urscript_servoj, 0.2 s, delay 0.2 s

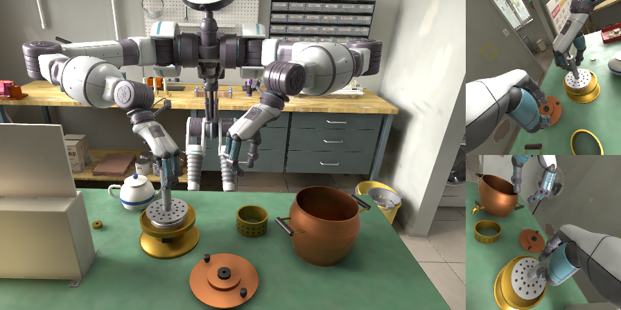R joints 114 47 -97 108 69 -49 31, 745 -88 1027, 4 1 -100, 80 60 4, 15, tips 21 39 153, 29 74 154, 6 75 154. L joints 119 49 -96 100 92 -51 4, 766 126 1091, -1 0 -100, -68 74 0, 30, tips 22 -33 153, 30 -83 154, 6 -83 154. Torso joints 485. Base. Camera 1518 78 1482, -90 2 -43, 1 100 2
servoj([1.9814, 0.8282, -1.6963, 1.8790, 1.2027, -0.8546, 0.5439]) # right
rq_move(222) # right
set_thumb([0.021, 0.039, 0.153]) # right
set_index([0.029, 0.074, 0.154]) # right
set_middle([0.006, 0.075, 0.154]) # right
servoj([2.0741, 0.8490, -1.6785, 1.7437, 1.6003, -0.8940, 0.0773]) # left
rq_move(190) # left
set_thumb([0.022, -0.033, 0.153]) # left
set_index([0.030, -0.083, 0.154]) # left
set_middle([0.006, -0.083, 0.154]) # left
set_torso([0.485])
set_base([0.000, 0.000, 0.0000])

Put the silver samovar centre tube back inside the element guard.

servoj([1.9715, 0.8263, -1.6971, 1.8761, 1.1919, -0.8481, 0.5462]) # right
rq_move(254) # right
set_thumb([0.022, 0.046, 0.151]) # right
set_index([0.030, 0.069, 0.152]) # right
set_middle([0.006, 0.072, 0.153]) # right
servoj([2.0738, 0.8492, -1.6782, 1.7430, 1.6012, -0.8939, 0.0759]) # left
set_thumb([0.022, -0.032, 0.153]) # left
set_index([0.030, -0.084, 0.154]) # left
set_base([0.000, 0.000, -0.0002])
